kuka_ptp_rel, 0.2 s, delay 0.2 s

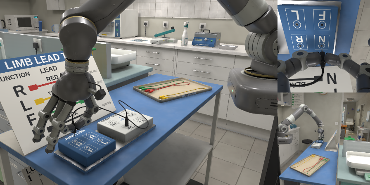R joints -22 42 14 88 -32 54 -35, 616 327 91, 13 1 -99, 42 91 6, 5, tips 0 -17 158, 30 94 176, 0 11 160, -30 94 176. Torso joints 790. Base. Camera 299 857 409, 22 -92 -33, -97 -24 1

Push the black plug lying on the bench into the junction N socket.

PTP_REL {A1 -0.52, A2 -0.05, A3 -0.39, A4 0.18, A5 -0.40, A6 -0.22, A7 0.62}
GRIP(0.0)
SET_thumb({thumb_x 0.0, thumb_y -4.8, thumb_z 3.6})
SET_index({index_x 0.0, index_y -1.7, index_z 1.1})
SET_middle({middle_x 0.0, middle_y 7.5, middle_z 5.7})
SET_ring({ring_x 0.0, ring_y -2.2, ring_z 0.6})
